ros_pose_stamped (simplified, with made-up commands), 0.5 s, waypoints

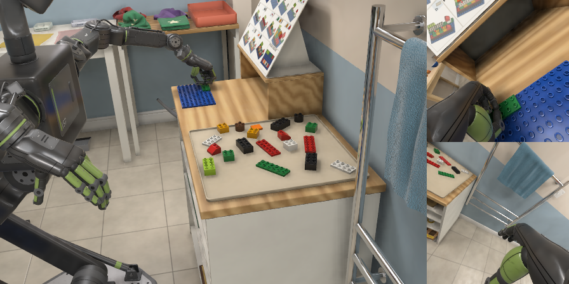R 238 -443 241, 0 0 -100, 100 0 0, 96, tips 15 -12 123, 21 106 124, 4 106 125, -13 107 122, -28 104 102. L 421 660 11, 3 0 -100, -98 -17 -3, 0, tips 18 -40 103, 19 -55 104, 6 -44 74, -10 -40 66, -22 -39 59. Base. Camera 521 -1093 679, -4 88 -47, 100 1 -6
right_pose: {position: {x: 0.2383, y: -0.4433, z: 0.2415}, orientation: {x: -0.707, y: -0.707, z: -0.001, w: 0.000}}
right_gripper: {position: 0.0960}
right_thumb: {thumb_x: 0.0150, thumb_y: -0.0120, thumb_z: 0.1231}
right_index: {index_x: 0.0211, index_y: 0.1057, index_z: 0.1242}
right_middle: {middle_x: 0.0040, middle_y: 0.1063, middle_z: 0.1253}
right_ring: {ring_x: -0.0125, ring_y: 0.1067, ring_z: 0.1216}
right_little: {little_x: -0.0281, little_y: 0.1044, little_z: 0.1022}
left_pose: {position: {x: 0.4213, y: 0.6599, z: 0.0105}, orientation: {x: -0.765, y: 0.644, z: -0.012, w: 0.010}}
left_gripper: {position: 0.0000}
left_thumb: {thumb_x: 0.0178, thumb_y: -0.0400, thumb_z: 0.1032}
left_index: {index_x: 0.0194, index_y: -0.0548, index_z: 0.1045}
left_middle: {middle_x: 0.0064, middle_y: -0.0435, middle_z: 0.0743}
left_ring: {ring_x: -0.0100, ring_y: -0.0402, ring_z: 0.0659}
left_little: {little_x: -0.0215, little_y: -0.0391, little_z: 0.0595}
base: {forward: 0.0000, left: 0.0000, turn_left: 0.000}

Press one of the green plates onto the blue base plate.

right_pose: {position: {x: 0.2405, y: -0.4404, z: 0.2424}, orientation: {x: -0.707, y: -0.707, z: -0.001, w: 0.000}}
left_pose: {position: {x: 0.4202, y: 0.6590, z: 0.0029}, orientation: {x: -0.762, y: 0.647, z: -0.002, w: 0.001}}
left_thumb: {thumb_x: 0.0193, thumb_y: -0.0504, thumb_z: 0.0990}
left_index: {index_x: 0.0209, index_y: -0.0459, index_z: 0.1016}
left_middle: {middle_x: 0.0064, middle_y: -0.0435, middle_z: 0.0713}
left_ring: {ring_x: -0.0100, ring_y: -0.0402, ring_z: 0.0629}
left_little: {little_x: -0.0205, little_y: -0.0391, little_z: 0.0564}
base: {forward: 0.0000, left: 0.0001, turn_left: 0.000}
